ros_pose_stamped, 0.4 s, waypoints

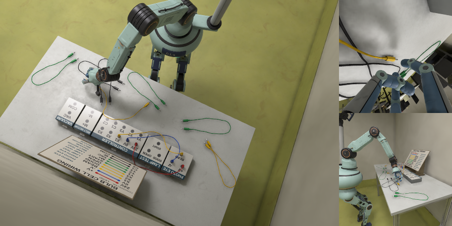R 309 -465 43, -18 -58 -79, -21 -76 61, 33, tips 0 28 102, 19 11 147, -20 12 146. Base. Camera 938 -116 1531, -31 8 -95, -9 99 11
pose: {position: {x: 0.3094, y: -0.4655, z: 0.0433}, orientation: {x: 0.938, y: -0.130, z: -0.052, w: 0.318}}
gripper: {position: 0.0329}
thumb: {thumb_x: 0.0000, thumb_y: 0.0281, thumb_z: 0.1020}
index: {index_x: 0.0194, index_y: 0.0112, index_z: 0.1468}
middle: {middle_x: -0.0197, middle_y: 0.0116, middle_z: 0.1462}
base: {forward: 0.0000, left: 0.0000, turn_left: 0.000}

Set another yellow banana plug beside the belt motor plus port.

pose: {position: {x: 0.3117, y: -0.4599, z: 0.0089}, orientation: {x: 0.938, y: -0.130, z: -0.052, w: 0.318}}
thumb: {thumb_x: 0.0000, thumb_y: 0.0280, thumb_z: 0.1021}
index: {index_x: 0.0195, index_y: 0.0113, index_z: 0.1468}
middle: {middle_x: -0.0193, middle_y: 0.0113, middle_z: 0.1463}
